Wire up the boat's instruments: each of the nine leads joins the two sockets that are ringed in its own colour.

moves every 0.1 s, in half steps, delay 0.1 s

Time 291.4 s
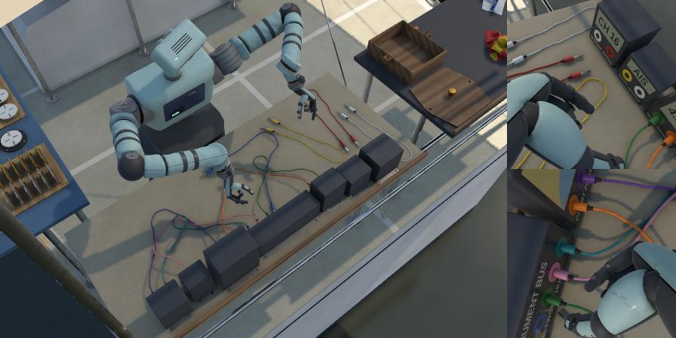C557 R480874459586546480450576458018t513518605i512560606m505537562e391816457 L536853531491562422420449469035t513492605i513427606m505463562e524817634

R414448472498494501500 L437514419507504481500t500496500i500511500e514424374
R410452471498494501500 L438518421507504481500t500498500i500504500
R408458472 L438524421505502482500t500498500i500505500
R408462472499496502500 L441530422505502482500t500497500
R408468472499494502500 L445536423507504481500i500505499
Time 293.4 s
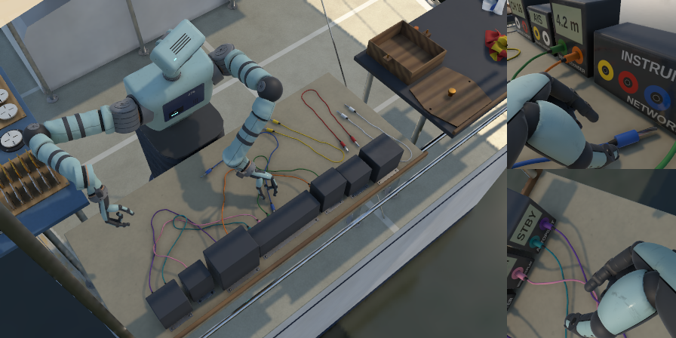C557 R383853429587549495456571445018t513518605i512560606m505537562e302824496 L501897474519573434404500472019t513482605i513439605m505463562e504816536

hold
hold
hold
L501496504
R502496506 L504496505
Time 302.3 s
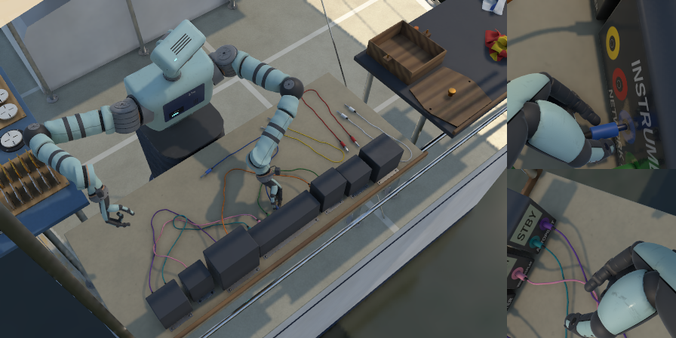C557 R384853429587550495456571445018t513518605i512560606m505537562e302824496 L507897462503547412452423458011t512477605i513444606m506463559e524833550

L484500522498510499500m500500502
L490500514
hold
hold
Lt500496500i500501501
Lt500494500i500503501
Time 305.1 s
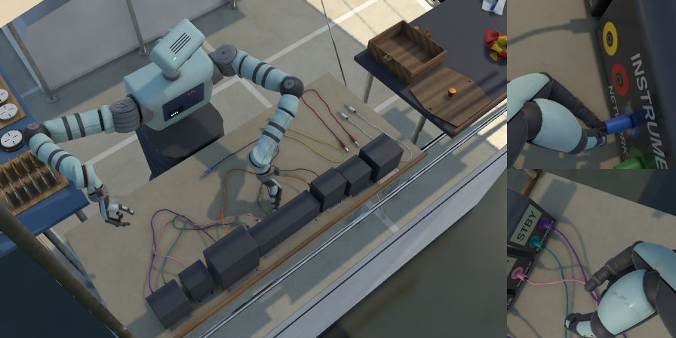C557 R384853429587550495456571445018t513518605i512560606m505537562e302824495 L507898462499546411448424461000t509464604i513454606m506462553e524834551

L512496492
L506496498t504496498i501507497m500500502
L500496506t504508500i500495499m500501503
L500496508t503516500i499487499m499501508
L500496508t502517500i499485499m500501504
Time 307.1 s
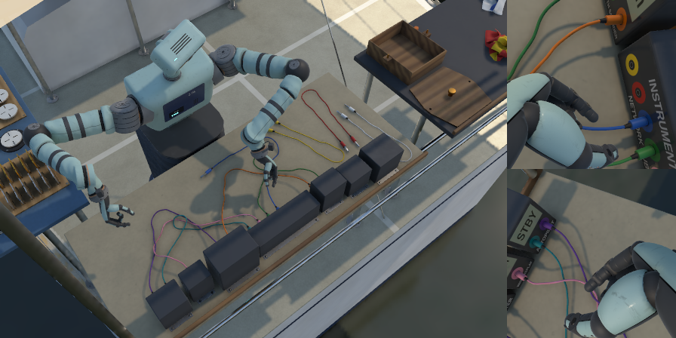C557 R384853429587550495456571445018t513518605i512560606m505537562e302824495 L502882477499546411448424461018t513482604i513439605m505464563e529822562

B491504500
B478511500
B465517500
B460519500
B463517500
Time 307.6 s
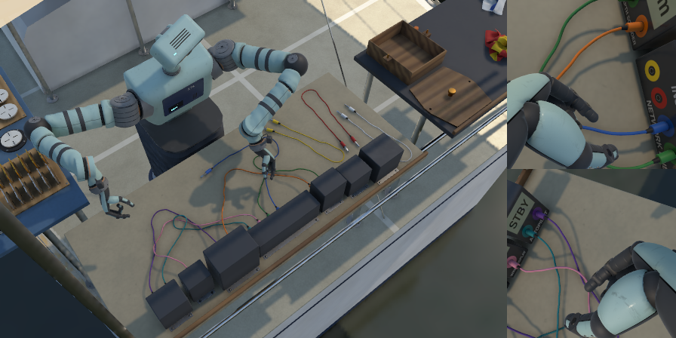C557 R382853441587550495456571445018t513518605i512560606m505537562e300824506 L500882489499546411448424461018t513482604i513439605m505464563e527822573

B475512500
B490505500
hold
hold
hold
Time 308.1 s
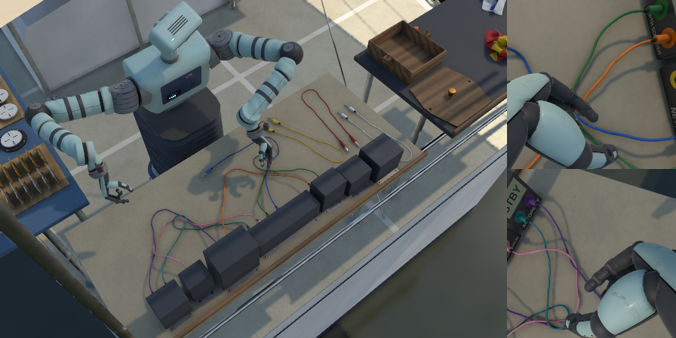C557 R380854450586550495456571445018t513518605i512560606m505537562e298824517 L499883498499546411448424461018t513482604i513439605m505464563e525822584

hold
hold
hold
hold
hold
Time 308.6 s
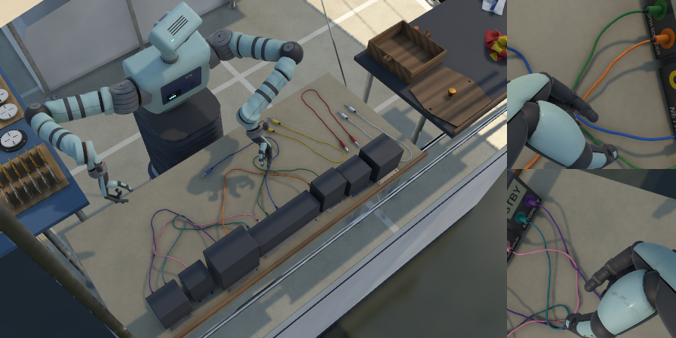C557 R380853451587550495456571445018t513518605i512560606m505537562e298824517 L498882499499545411448424461018t513482604i513439605m505464563e525822584

hold
R536492501500516500500 L515462529500504500500
R575490498500532500500 L529430554499506498500
R591492503498536501500 L541426565501506498500
R591496512498538501500 L544434568502508499500
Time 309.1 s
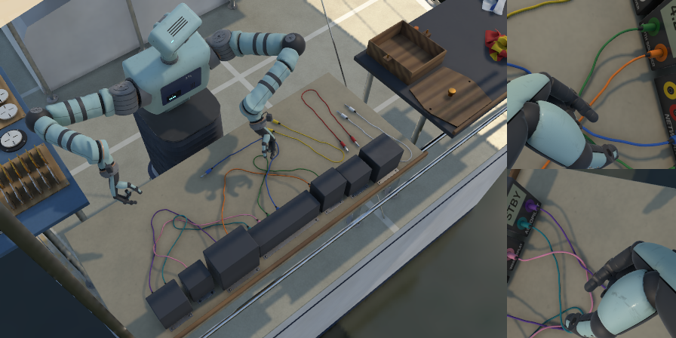C557 R390852449585550482448571452018t513518605i512560606m505537562e302821511 L502873506497546411446424463018t513482604i513439605m505464563e527818592

R590498521500538500500 L545442572502508499500
R587498530499538498500 L547448578501508498500
R585502539499538498500 L550456581501508498500
R584504548500538500500e614464434 L551462583501508498500
R582508554500536500500 L551468585501506498500
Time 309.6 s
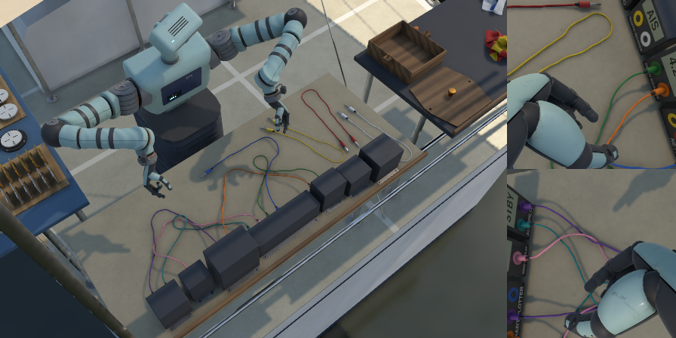C557 R414853455573550453434571473018t513518605i512560606m505537562e323813490 L515859526492547412442426466018t513482604i513439605m505464563e530812621

R579510559500536500500 L552474587501506498500
R574516563500536500500 L552480587501508498500
R568518565501536502500 L554482586501508498500
R559520562501532510500 L552484587502506499500
R549520558500528521500 L551488585501506498500
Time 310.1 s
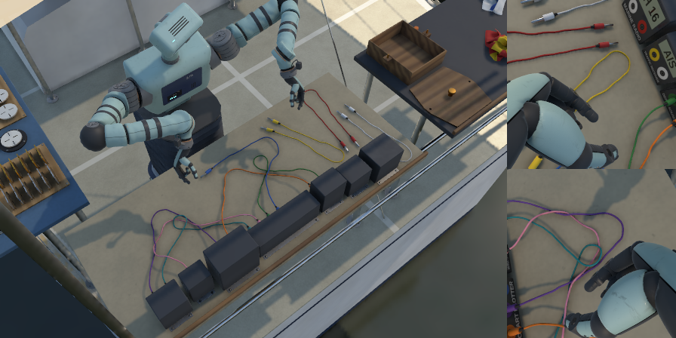C557 R434858471551551431428569497018t513518605i512560606m505537562e360806480 L530854550487548413439427469018t513482604i513439605m505464563e522816651

R544520555501526525500 L551492585503508497500e457522570
R540524555503526524500 L552494587503508497500e456526562
R535526554505526524500 L551494585501508498500
R532530555505526524500 L546496580501508498500
R527534554508526525500 L525496549
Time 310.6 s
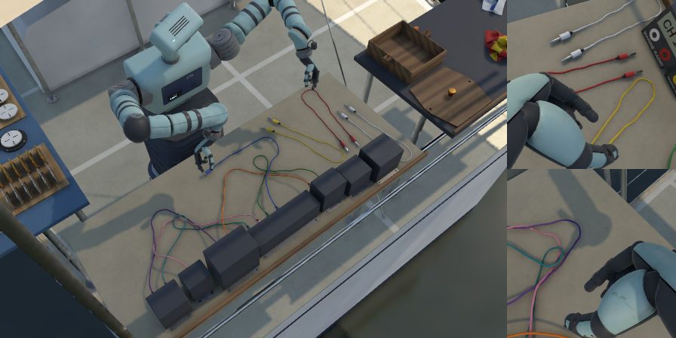C557 R445865486519561423416550519018t513518605i512560606m505537562e394805486 L545853574481549415435429473018t513482604i513439605m505464563e509822671

R522536552510526524500 L507496515
R518540551509526522500
R513544550511526522500
R509546550513526521500
R505550549512526519500 L496496501
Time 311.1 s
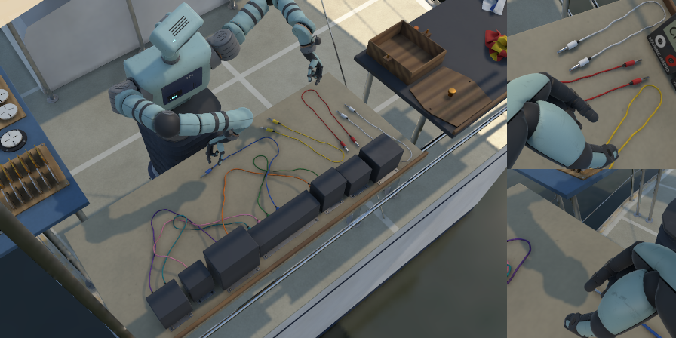C557 R450877501484568428415527545018t513518605i512560606m505537562e416814497 L547853577481550415435429473018t513482604i513439605m505464563e506823674

R498556547512526519500
R492558542515526521500e534558523
R487562540516526518500e524560516
R484562536515524516500
R486538521511516509500
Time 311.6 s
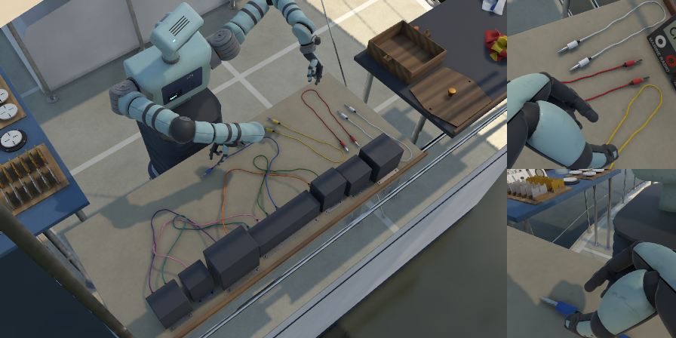C557 R448894514454570445426504567018t513518605i512560606m505537562e426830503 L547853578481550415435429473018t513482604i513439605m505464563e505823674

R492510507
L496496501
hold
hold
hold
R497498497 L496498499
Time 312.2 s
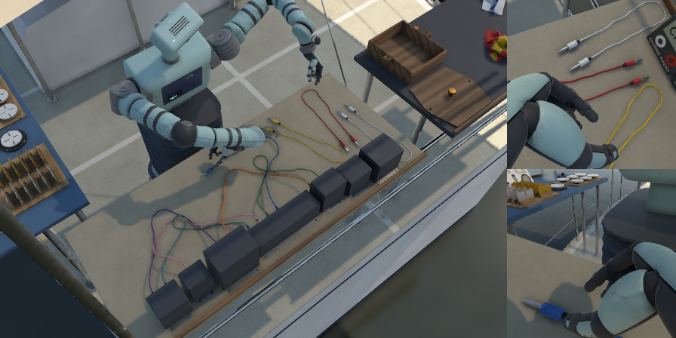C557 R447898516450571450429500571018t513518605i512560606m505537562e426835502 L547853578481550415435429473018t513482604i513439605m505464563e505823674

R495498497 L495498497
hold
R496498499
hold
hold
R486512490500496500500t500505500i500494500
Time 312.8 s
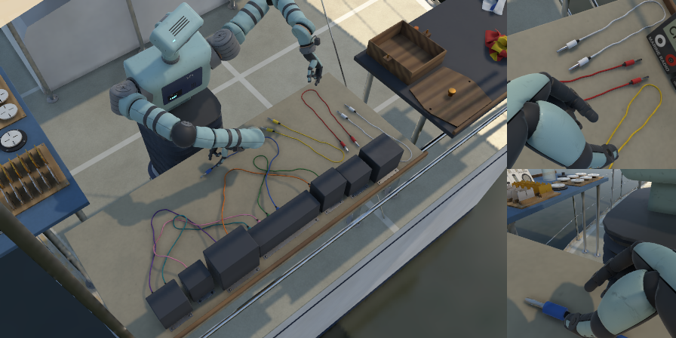C557 R447898515450571450429500571018t513518605i512560606m505537562e426835502 L547853577481550415435429473018t513482604i513439605m505464563e506823674

R475526480502492499500
R477526480501494498500t500505500
R481520485t500503499i501495499
R484514488500498500500t500507498i501492498m500500498
R486512490t500500499i500499500m499500500
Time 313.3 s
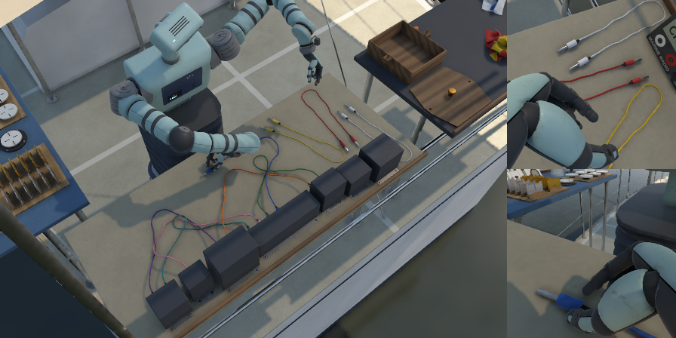C557 R443904511453571449427500568009t513523604i513554606m505537562e423838498 L547853577481550415435429473018t513482604i513439605m505464563e506823674

R492506494t500503499i500497499m500500499
Rt500498501i500504501m500500501
Ri500502500
Rt500499501i500499500
Rt500504499i501493498m500500498
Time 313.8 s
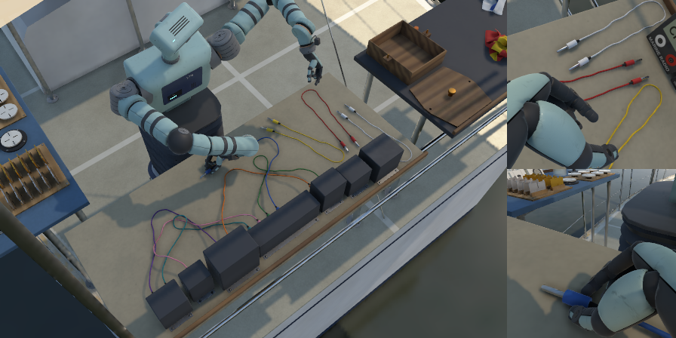C557 R442905509453571448426500567006t514526604i513552605m505537562e423839497 L547853577481550415435429473018t513482604i513439605m505464563e506823674

Rt500508498i501490497m500500497
Ri501491497
Rt499505499i500496499m500500497
Rt500506498i501495499
Rt499503499i500498500m500500497
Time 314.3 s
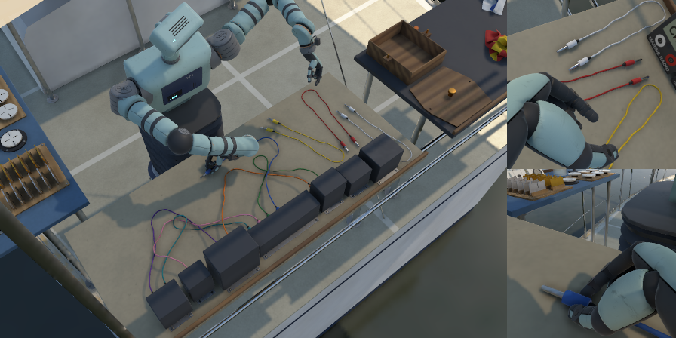C557 R442905509453571448426500567004t514526604i513549604m505537559e422839497 L547853577481550415435429473018t513482604i513439605m505464563e506823674

Rt499502500i500499500
R496496501m500500498
R496482501t499504499i500497499
R497464497499500498500t499503499i500498499
R495446489493492490500t500504499i500496499
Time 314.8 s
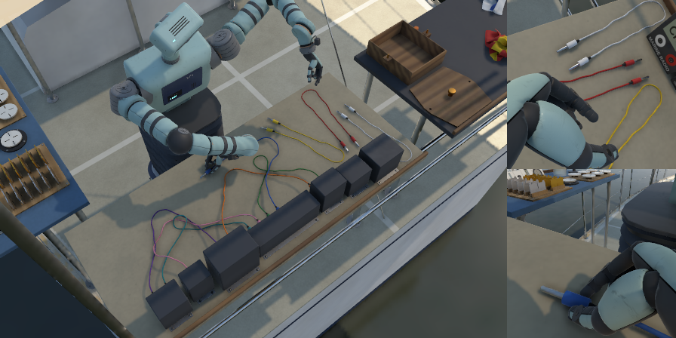C557 R441904509453571448426500567004t513526604i513549605m505537556e422838497 L547853577481550415435429473018t513482604i513439605m505464563e506823674

R492438481484482482500t501504499i501496499
R489452476483478478500t501506499i501495499
R489472472482478476500t501507498i501494498m500501499
R488484468484478476500t501508498i501493498m500501498
R487488464484476476500t501508498i501491497
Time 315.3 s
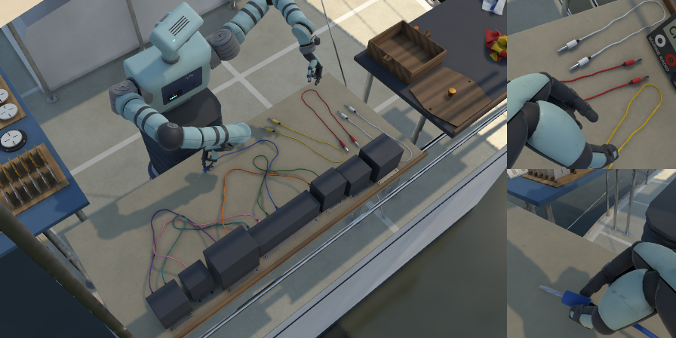C557 R441892503474570434418521554004t513527604i514549605m505537555e416825492 L547853577481550415435429473018t513482604i513439605m505464563e506823674

R486490462486478475500t501507498i501493498m500500498
R486492460488478474500t501506498i501494498e456488472
R487492456488478474500t501503499i501497499m500499500e451490471
R486494454490478474500m500500502e444494469
R485496450492478473500i500496499e438496469
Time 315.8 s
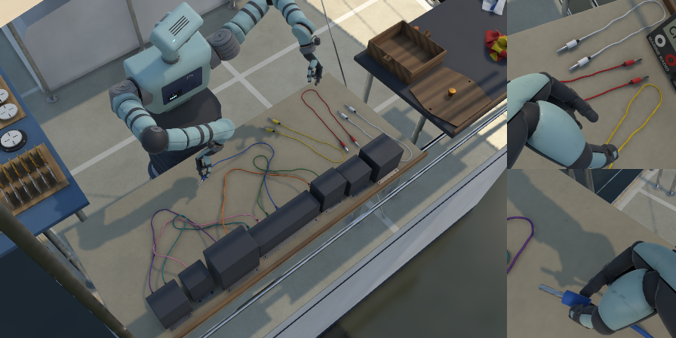C557 R439890492506563423417547531004t513527604i514549605m505537553e404820485 L547853577481550415435429473018t513482604i513439605m505464563e506823674

R484496448492478473500i500497499m500500502e432494471
R484496448494478473500t500504499i500496499
R484496448494478473500t501506499i501495499
R485498444496476472500t500504499i500496499
R485498438497474476500
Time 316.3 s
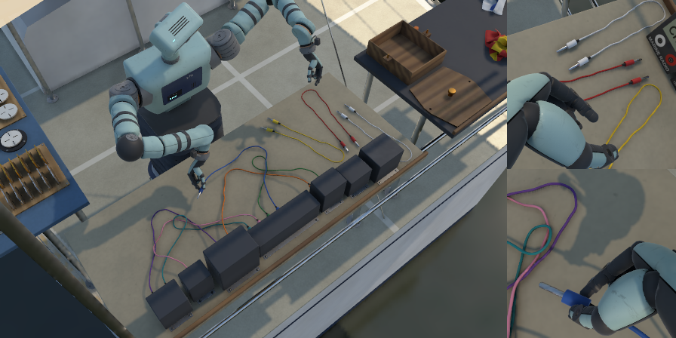C557 R436889477538552423428569511004t514527604i513549605m505537556e384819477 L547853577480550415435429473018t513482604i513439605m505464563e506823674

R485500425498472486500i501495498
R486502412500466494500t501505499i501494498
R486506406500464500500t501507498i501493498m500500499
R488508405498464501500t501508498i501493498m500500498
R493510408500464500500t501509497i501492497
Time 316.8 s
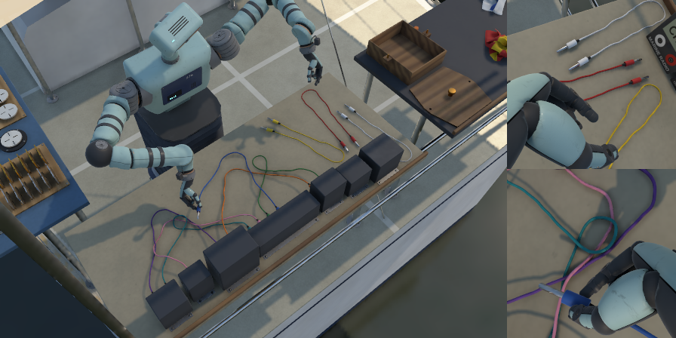C557 R434890456564546439436577491004t514526604i513549605m505537555e359822474 L547853577481550415435429473018t513482604i513439605m505464563e506823674

R498512411500462500500t501510497i501491496
R503514415499462498500m500501499
R507516420499464498500e501512498
R511518428500468500500e515518493
R517516438500470500500e522524491
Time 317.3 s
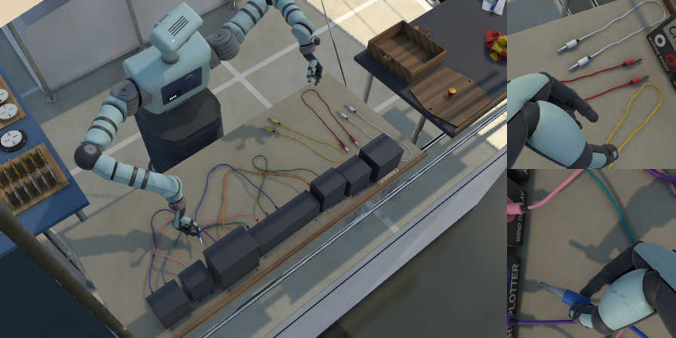C557 R435895433582546465444577469003t514527604i513548605m505538553e350826475 L547853577481550415435429473018t513482604i513439605m505464563e506823674

R521510452499482498500e529522491
R521500466e532508494
R512498484e524504497 L497496503
R505496496498500501500t501508498i501493498e512506498 Le505502496
Rt501504499i501496499
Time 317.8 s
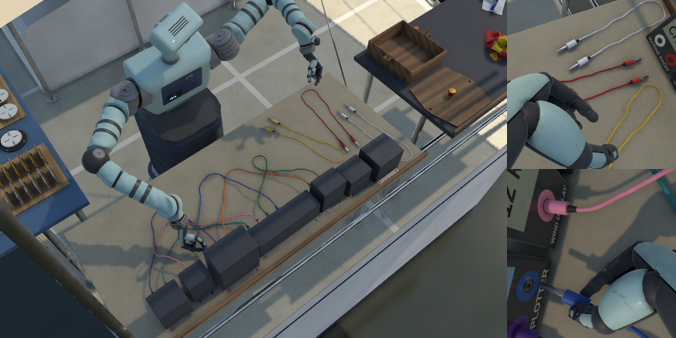C557 R440898421586545476449577462003t514527604i513548605m505538553e355830473 L547853577481550415435429473018t513482604i513439605m505464563e505822674

Rt501503499i501497499m500499501
Rm500499502
Ri500496499
Rm500500502
R499496504
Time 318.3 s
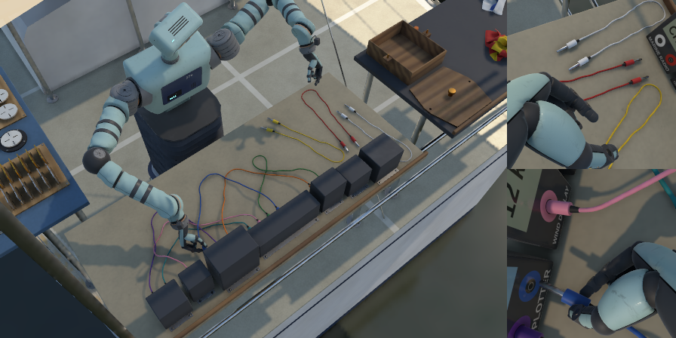C557 R440898421586546476448576461004t514526604i514549605m505537555e356830473 L547853577481550415435429473018t513482604i513439605m505464563e506823674

hold
hold
hold
R506502500
R516506497
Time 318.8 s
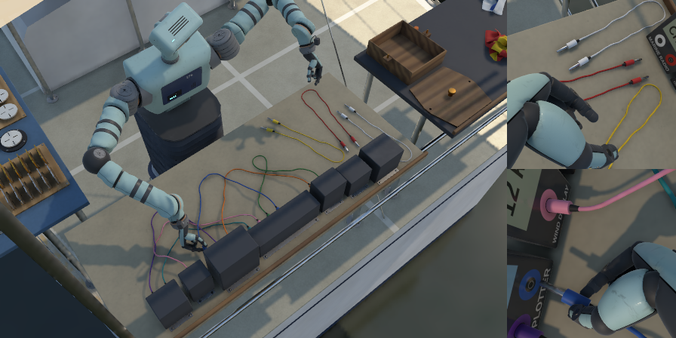C557 R441897421586545476448576461004t514527604i513549605m505537556e356830473 L547853577481550415435429473018t513482604i513439605m505464563e506823674

R515504495
R508498493
R506496492
R504496493
R503496495
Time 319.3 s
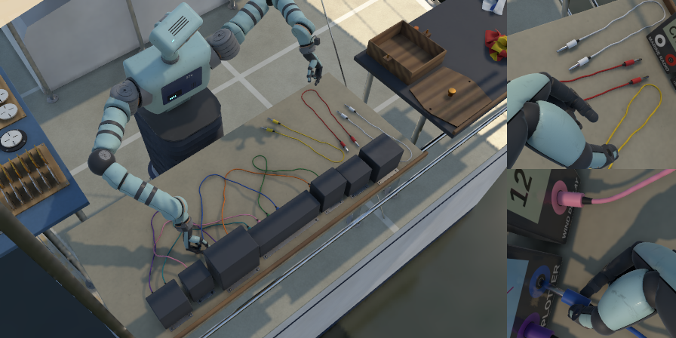C557 R444899420586546476449576461004t514527604i513549605m505537556e360832472 L547853577481550415435429473018t513482604i513439605m505464563e506823674

hold
hold
hold
R493494496506490505500t500507498i501492497
R490490488511478507500t500511497i502489496m500500499
